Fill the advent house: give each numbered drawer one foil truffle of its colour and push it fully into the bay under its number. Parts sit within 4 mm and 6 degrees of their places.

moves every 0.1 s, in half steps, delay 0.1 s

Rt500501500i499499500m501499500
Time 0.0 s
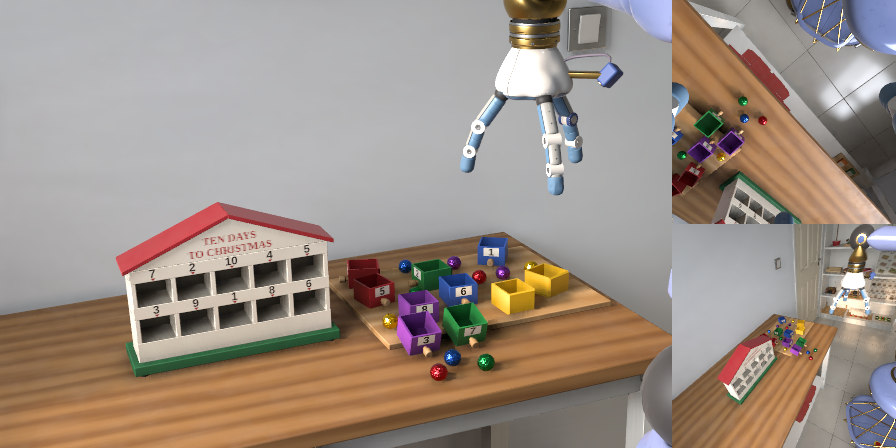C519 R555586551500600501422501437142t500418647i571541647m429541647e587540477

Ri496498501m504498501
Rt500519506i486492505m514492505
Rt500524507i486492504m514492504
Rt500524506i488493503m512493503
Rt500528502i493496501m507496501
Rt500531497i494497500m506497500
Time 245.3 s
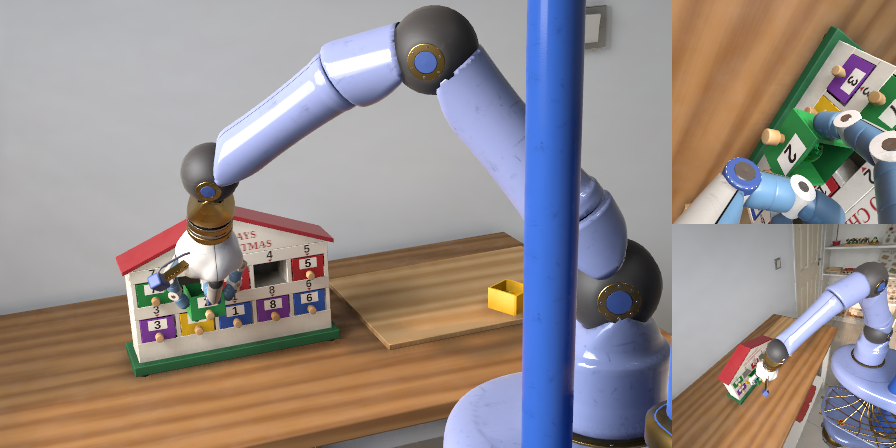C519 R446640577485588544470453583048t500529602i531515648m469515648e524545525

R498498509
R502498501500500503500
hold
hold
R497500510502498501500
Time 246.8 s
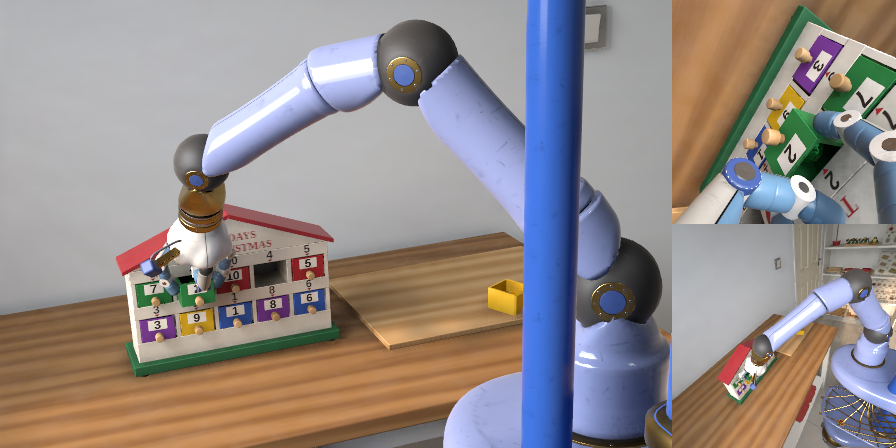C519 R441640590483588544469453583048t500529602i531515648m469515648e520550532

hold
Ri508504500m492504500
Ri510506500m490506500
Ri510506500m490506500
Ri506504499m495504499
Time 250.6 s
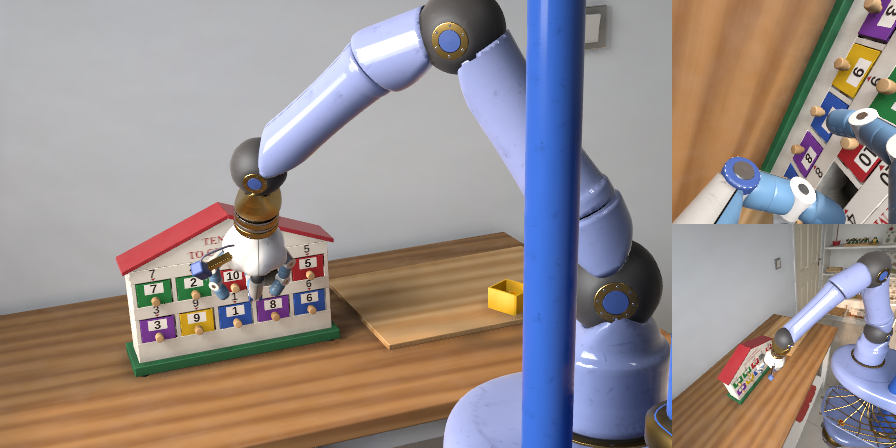C519 R464641584487591540489459591060t500529602i537522647m463521647e534540528

R616494529471574508500
R617494532474578505500
R618496537473580502500
R614500545474580500500
R611506553477582497500
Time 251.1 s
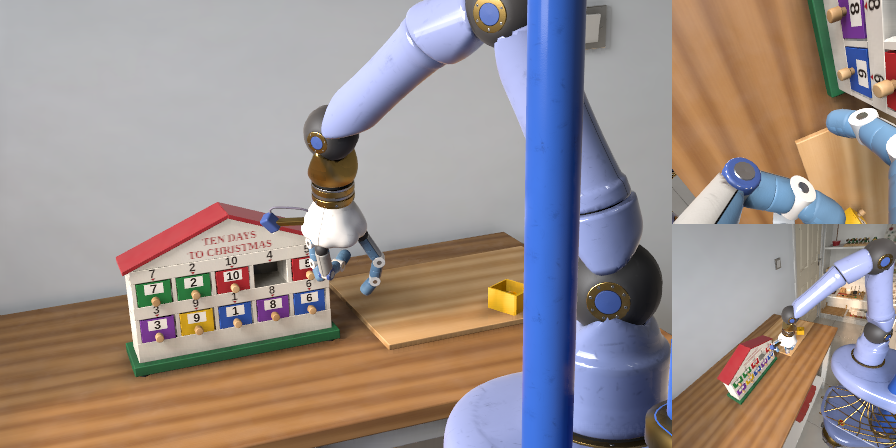C519 R495640591499598521554483583060t500529602i537522647m463521647e546535532

R606510562480582493500
R602514571483584489500
R594516578487580485500
R588520583489578481500
R583524586490578480500
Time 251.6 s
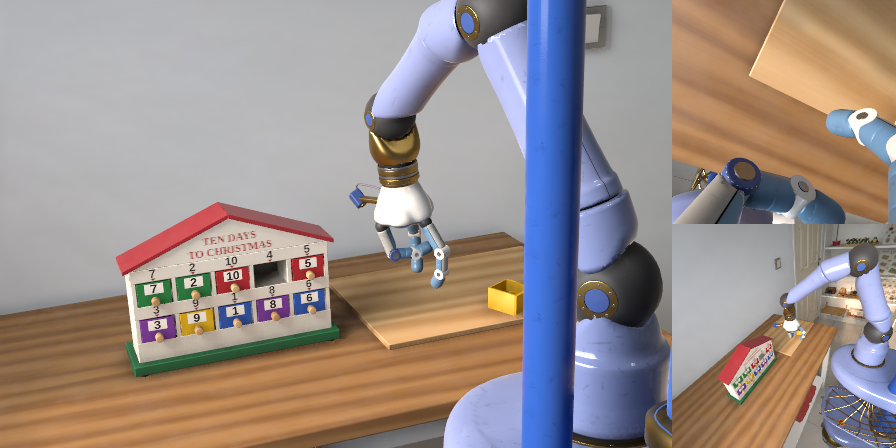C519 R523643607512599498596488525060t500529602i537522647m463521647e543539544

R581526588494576478500
R582526591497574475500
R580524589498572473500
R573524582499566472500
R563524569501554473500
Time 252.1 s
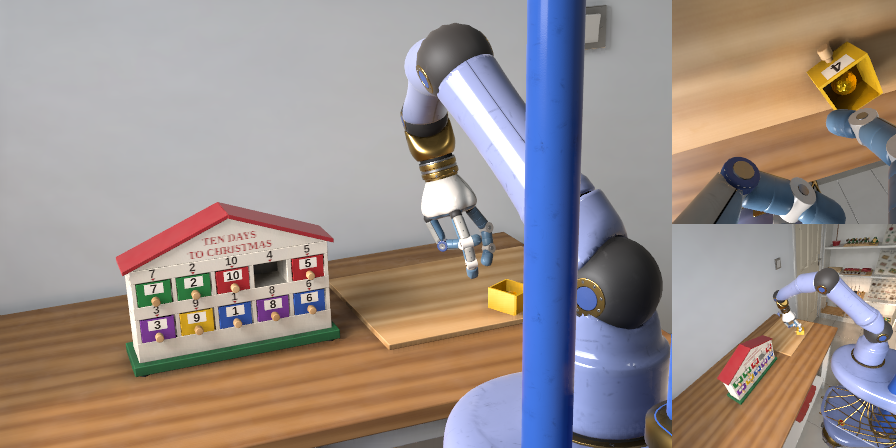C519 R546650630525594478585468459060t500529602i537522647m463521647e534558569

R543526546502536481500
R522526524502518491500
R508516509502506497500
hold
hold
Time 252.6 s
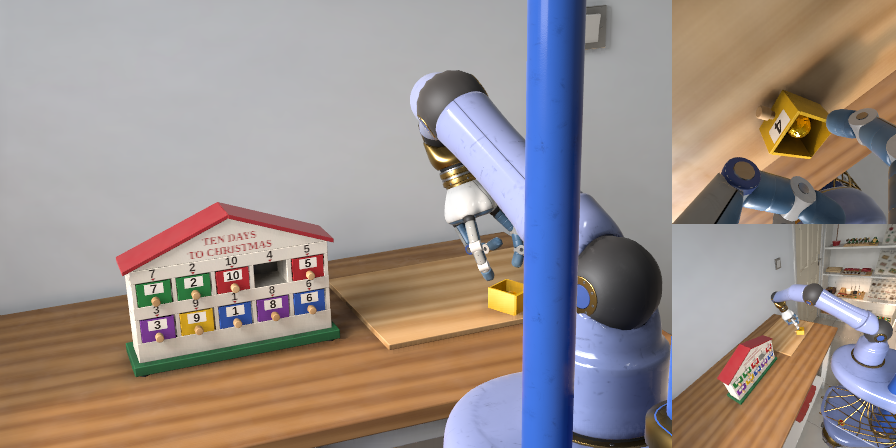C519 R556656641530590469564457436060t500529602i537522647m463521647e535573582

hold
R500512500
R500526500
R500536500
R500536500
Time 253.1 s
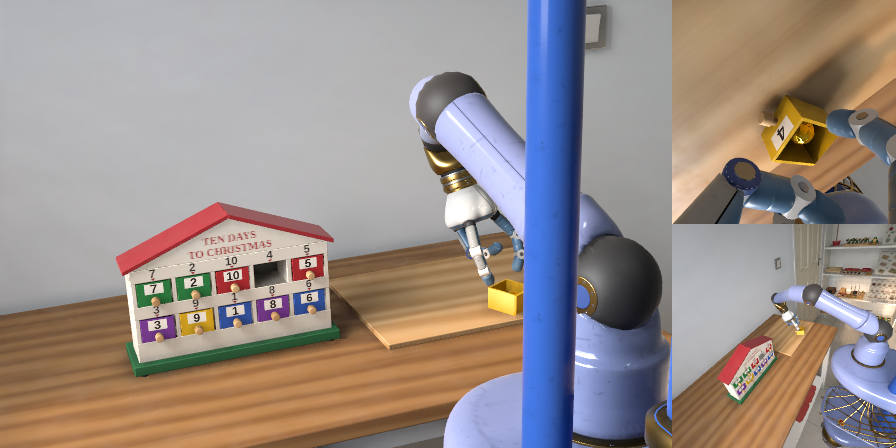C519 R556659641530591470564458436060t500529602i537522647m463521647e534574583

R500526500
R500516500
R500506500
hold
hold
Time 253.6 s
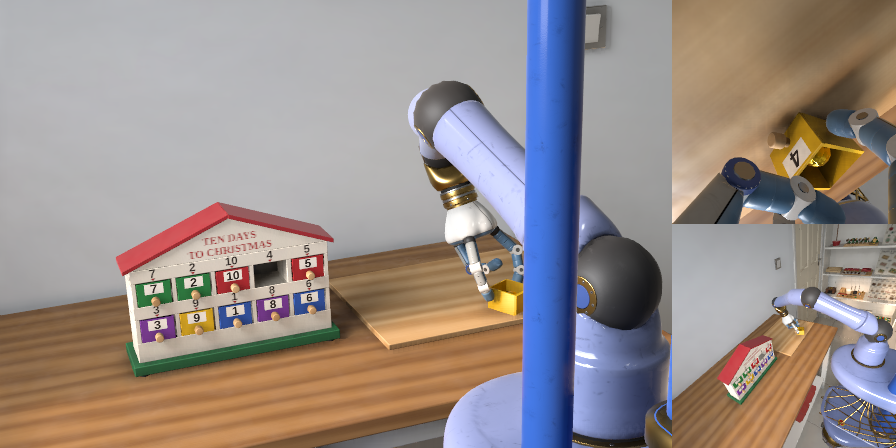C519 R556665641530591470564458436060t500529602i537522647m463521647e534577584

Ri491494500m509495500
Ri492495501m508495501
Ri492495500m508495500
Ri491495500m508495500
Ri490495499m510496500
Rm510497499
R500502500i491497498
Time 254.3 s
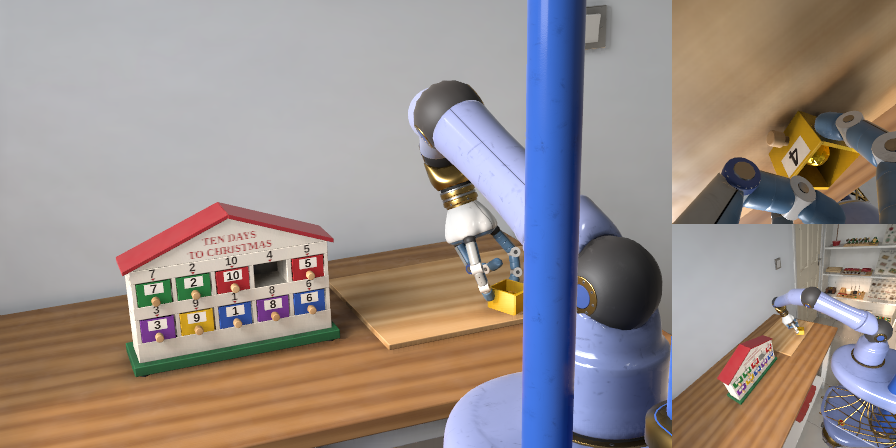C519 R556665641530591470564458436049t500529602i531516648m469516648e534577584

hold
hold
R500486500498500499500
R498466499500498497500
R490448493499494492500
R479440481497486488500
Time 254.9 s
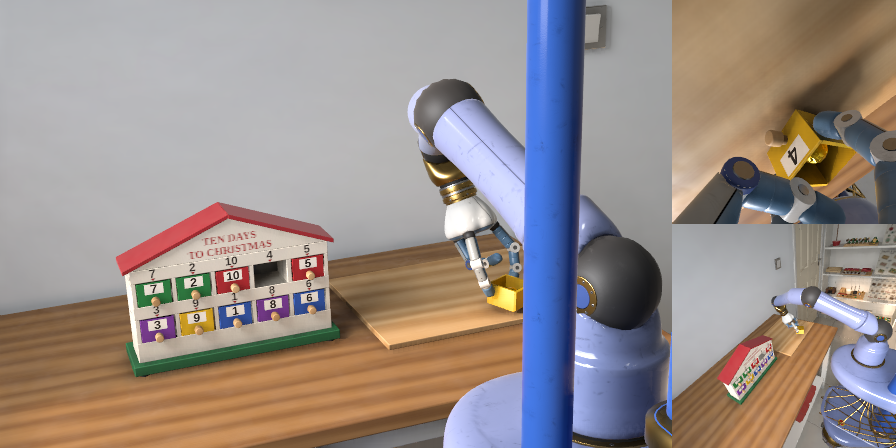C519 R556661641531590470564457437049t500529602i531515648m469516648e534576583

R458450460494470488500
R438464437495452491500
R416474415492434497500
R404476398489422501500
R403478387492416501500
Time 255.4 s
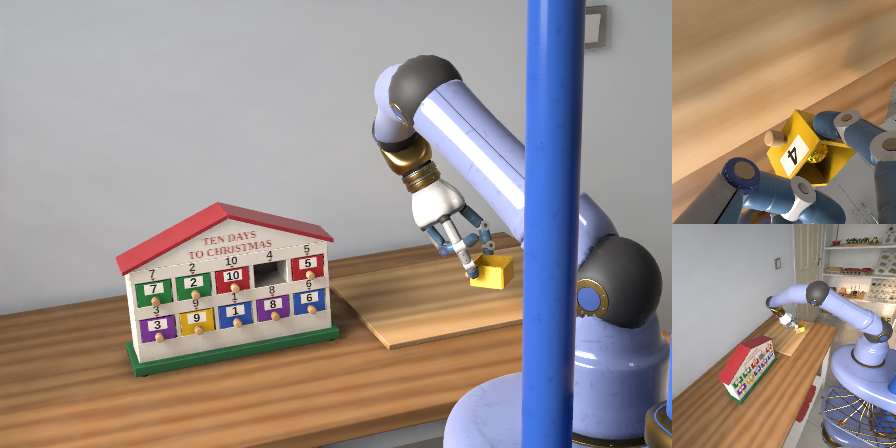C519 R543650628546586481578450463049t500529602i531515648m469515648e524564566

R405478384496416499500
R408478384498414499500
R415480387497416500500
R421480389496416499500
R425478394494416498500
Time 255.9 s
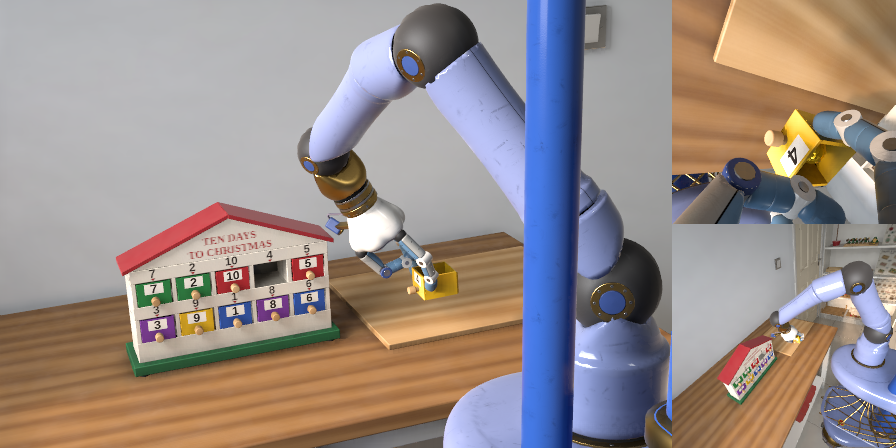C519 R518644600547586517581450531049t500529602i531515648m469515648e527544533

R426480405491416498500
R425482420490414500500
R424486441492412504500
R424490464494410505500
R424500497501414506500
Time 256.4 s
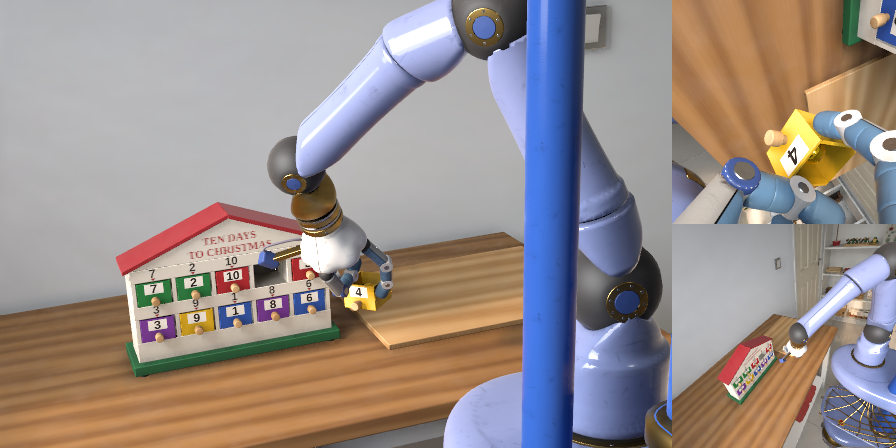C519 R497639577522588542532453582049t500529602i531515648m469515648e542535520

R423506524507418508500
R429508544507430508500
R440508555504444505500
R457504555498466503500
R475498546494486501500
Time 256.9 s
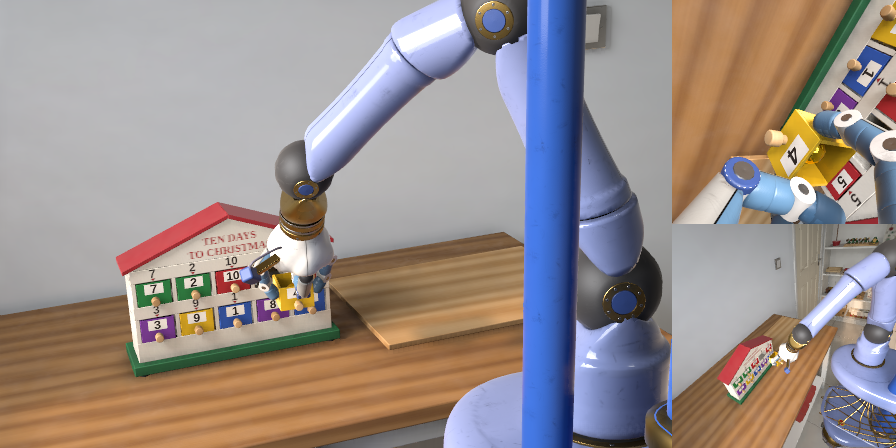C519 R477640583487587547474451583049t500529602i531515648m469515648e542535523

R489496527494496501500
hold
hold
hold
hold
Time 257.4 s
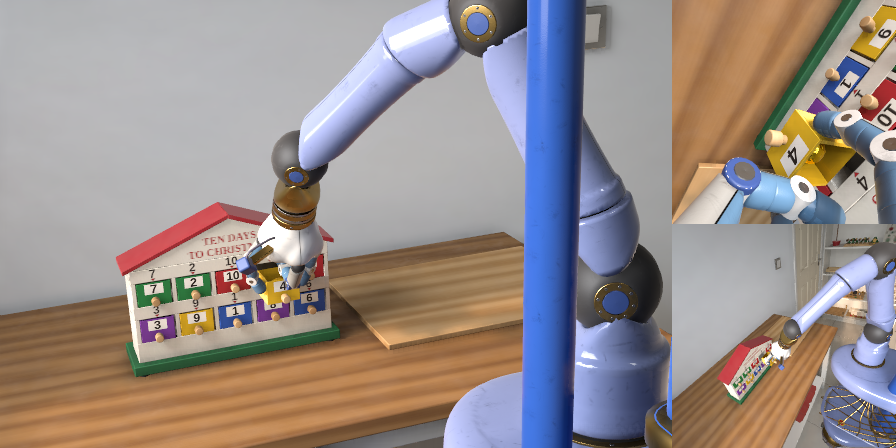C519 R473640589484589544469453583049t500529602i531515648m469515648e540536527

R502500501
hold
R503500502
hold
hold
hold
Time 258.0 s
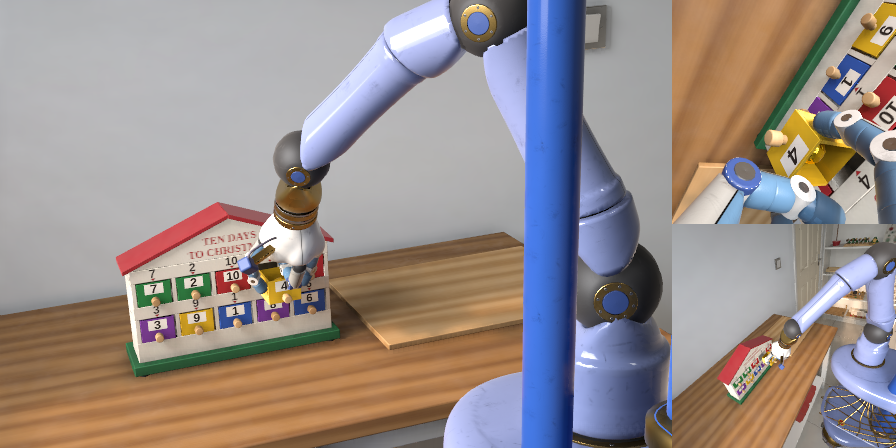C519 R474640589484588544469453583049t500529602i531515648m469515648e540536527

R494500511500502500500
R491500521
R490500525
R492498524503500500500
R490498525
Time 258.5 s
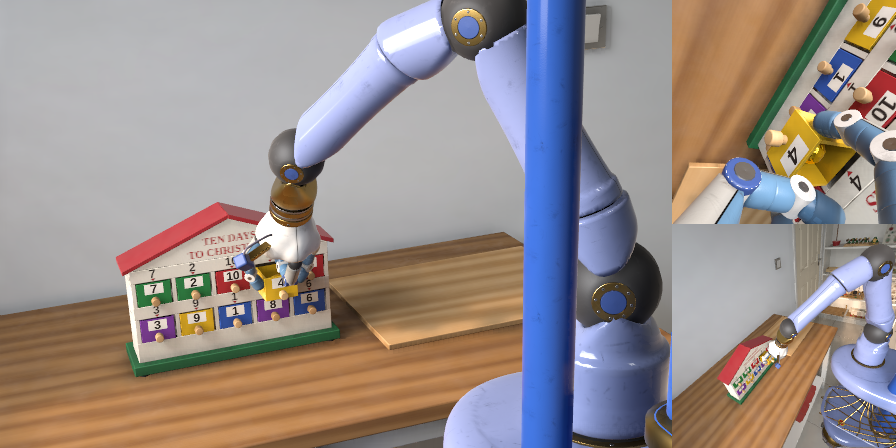C519 R472640593484589544470454583049t500529602i531515648m469515648e538537529

R489500527
R491500528
R492498527
R495498516
hold
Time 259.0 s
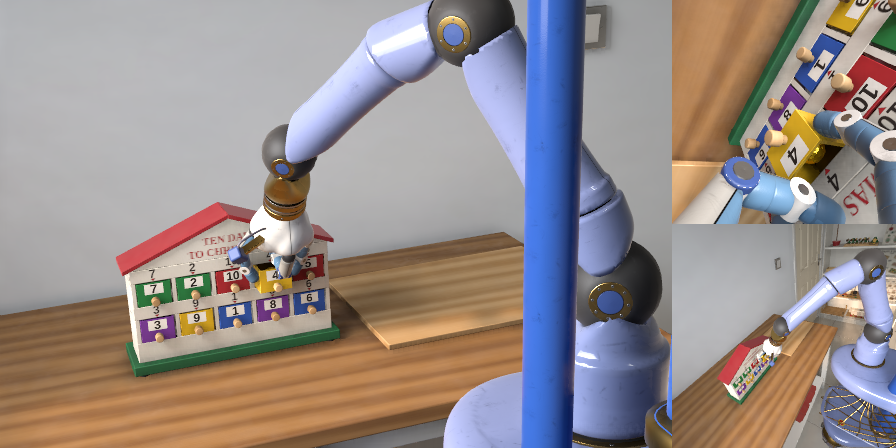C519 R469640600484588545470453583049t500529602i531515648m469515648e535539532

hold
hold
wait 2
R498500499
R497500498
hold
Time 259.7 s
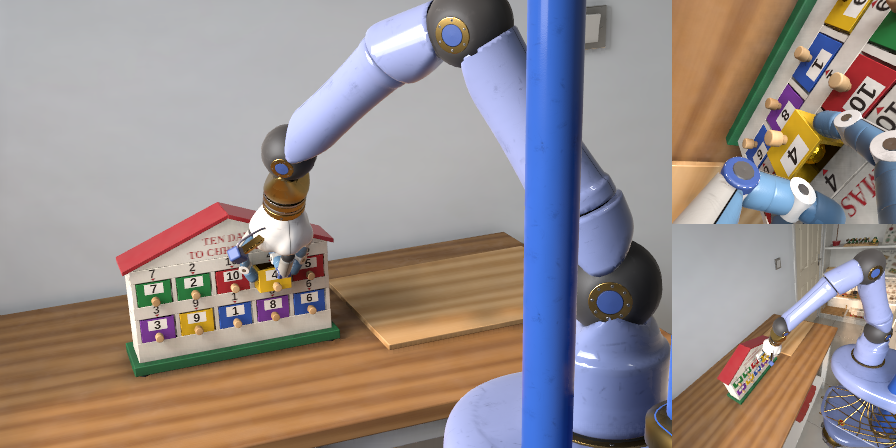C519 R469640600484588545470453583049t500529602i531515648m469515648e535540532

hold
hold
Ri508504500m492504500
Ri510506500m490506500
Ri510506500m490506500
